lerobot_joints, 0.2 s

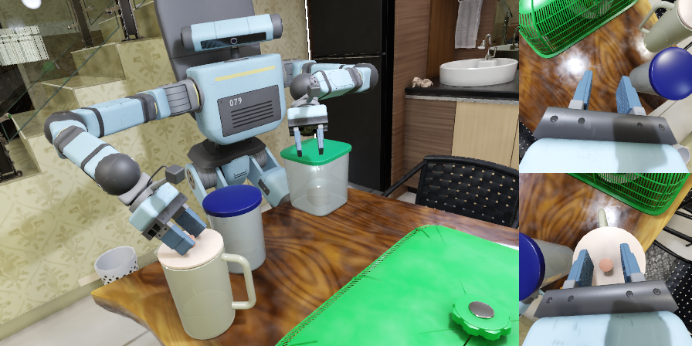R joints 95 65 -100 73 -59 52 -44, 731 -544 207, 50 44 -75, 67 -75 1, 45. L joints 89 -1 -83 74 -121 60 40, 687 -196 267, 54 -46 -71, -65 -76 0, 40. Torso joints 216. Camera 1262 -700 539, -79 48 -39, 57 81 -13
{"right_j1.pos": 95.4, "right_j2.pos": 64.5, "right_j3.pos": -100.3, "right_j4.pos": 72.9, "right_j5.pos": -59.0, "right_j6.pos": 52.4, "right_j7.pos": -44.2, "right_grip.pos": 48, "left_j1.pos": 88.6, "left_j2.pos": -0.6, "left_j3.pos": -82.8, "left_j4.pos": 74.5, "left_j5.pos": -121.0, "left_j6.pos": 60.1, "left_j7.pos": 40.5, "left_grip.pos": 43, "t1.pos": 216.1}

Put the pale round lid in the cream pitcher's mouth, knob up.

{"right_j1.pos": 96.1, "right_j2.pos": 64.6, "right_j3.pos": -100.2, "right_j4.pos": 73.0, "right_j5.pos": -59.3, "right_j6.pos": 53.2, "right_j7.pos": -43.6, "right_grip.pos": 48, "left_j1.pos": 88.6, "left_j2.pos": -0.6, "left_j3.pos": -82.8, "left_j4.pos": 74.6, "left_j5.pos": -121.0, "left_j6.pos": 60.1, "left_j7.pos": 40.5, "left_grip.pos": 43, "t1.pos": 216.1}
